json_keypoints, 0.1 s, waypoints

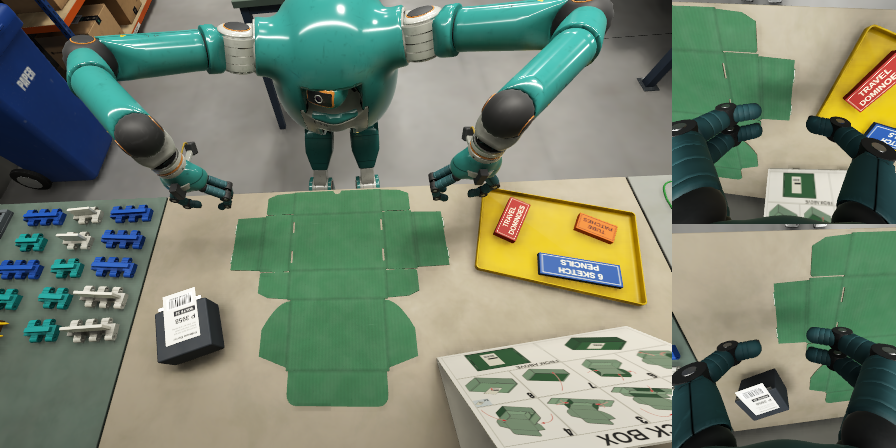R 489 -273 167, 0 9 -100, -1 100 9, 44, tips 0 -31 129, 12 30 131, -12 30 131. L 483 278 163, 0 -9 -100, -1 100 -9, 44, tips 0 31 129, 12 -30 131, -12 -30 131. Base. Camera 863 71 785, -45 -8 -89, -1 100 -9
{"right": {"points": [489.0, -284.0, 286.4, 489.0, -304.6, 164.0, 488.2, -240.8, 170.0], "thumb": [0.0, -31.3, 129.3], "index": [11.5, 29.8, 130.8], "middle": [-11.5, 29.8, 130.8]}, "left": {"points": [482.7, 289.3, 282.2, 483.0, 310.0, 159.8, 483.5, 246.6, 165.7], "thumb": [0.0, 31.0, 129.3], "index": [11.5, -29.7, 130.6], "middle": [-11.5, -29.7, 130.6]}, "base": [0.0, 0.0, 0.000]}

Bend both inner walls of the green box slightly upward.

{"right": {"points": [534.9, -284.3, 204.9, 535.0, -304.2, 82.2, 534.3, -240.3, 88.7], "thumb": [0.0, -31.4, 129.4], "index": [11.5, 30.1, 130.9], "middle": [-11.5, 30.1, 130.9]}, "left": {"points": [529.6, 290.0, 199.6, 529.6, 310.7, 77.2, 530.1, 247.4, 82.9], "thumb": [0.0, 30.8, 129.3], "index": [11.5, -30.0, 130.7], "middle": [-11.5, -30.0, 130.7]}, "base": [0.1, 0.7, -0.001]}
